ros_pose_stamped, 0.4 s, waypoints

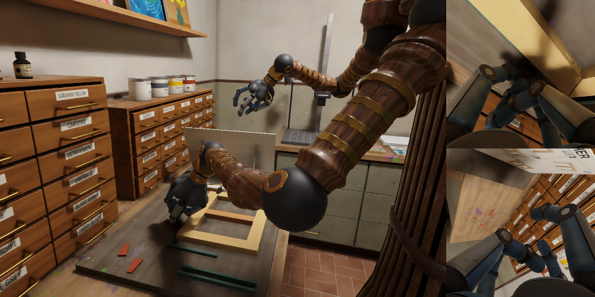R 586 -392 1207, 59 -17 -79, 76 -22 61, 6, tips 0 34 122, 35 0 179, 0 60 179, -35 0 179. L 712 119 910, 47 -1 -88, -88 1 -47, 0, tips 0 -33 118, 13 0 176, 0 4 157, -14 0 176. Base. Camera 331 886 1423, 26 -92 -29, -96 -28 2
right_pose: {position: {x: 0.5859, y: -0.3923, z: 1.2067}, orientation: {x: 0.757, y: 0.566, z: 0.195, w: 0.260}}
right_gripper: {position: 0.0058}
right_thumb: {thumb_x: 0.0000, thumb_y: 0.0343, thumb_z: 0.1217}
right_index: {index_x: 0.0349, index_y: 0.0001, index_z: 0.1791}
right_middle: {middle_x: 0.0000, middle_y: 0.0597, middle_z: 0.1787}
right_ring: {ring_x: -0.0347, ring_y: 0.0004, ring_z: 0.1786}
left_pose: {position: {x: 0.7118, y: 0.1186, z: 0.9102}, orientation: {x: -0.684, y: 0.688, z: -0.174, w: 0.170}}
left_gripper: {position: 0.0000}
left_thumb: {thumb_x: 0.0000, thumb_y: -0.0330, thumb_z: 0.1184}
left_index: {index_x: 0.0130, index_y: -0.0002, index_z: 0.1758}
left_middle: {middle_x: 0.0000, middle_y: 0.0039, middle_z: 0.1572}
left_ring: {ring_x: -0.0135, ring_y: 0.0002, ring_z: 0.1760}
base: {forward: 0.0000, left: 0.0000, turn_left: 0.000}

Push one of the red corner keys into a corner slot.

right_pose: {position: {x: 0.5865, y: -0.3920, z: 1.2065}, orientation: {x: 0.757, y: 0.566, z: 0.195, w: 0.260}}
right_gripper: {position: 0.0063}
right_thumb: {thumb_x: 0.0000, thumb_y: 0.0342, thumb_z: 0.1212}
right_index: {index_x: 0.0351, index_y: 0.0009, index_z: 0.1777}
right_middle: {middle_x: 0.0000, middle_y: 0.0597, middle_z: 0.1790}
right_ring: {ring_x: -0.0353, ring_y: 0.0010, ring_z: 0.1785}
left_pose: {position: {x: 0.7079, y: 0.1188, z: 0.9323}, orientation: {x: -0.680, y: 0.691, z: -0.172, w: 0.172}}
left_thumb: {thumb_x: 0.0000, thumb_y: -0.0345, thumb_z: 0.1214}
left_index: {index_x: -0.0015, index_y: -0.0002, index_z: 0.1664}
left_middle: {middle_x: 0.0000, middle_y: 0.0136, middle_z: 0.1497}
left_ring: {ring_x: 0.0024, ring_y: 0.0002, ring_z: 0.1660}
base: {forward: 0.0007, left: 0.0004, turn_left: 0.000}
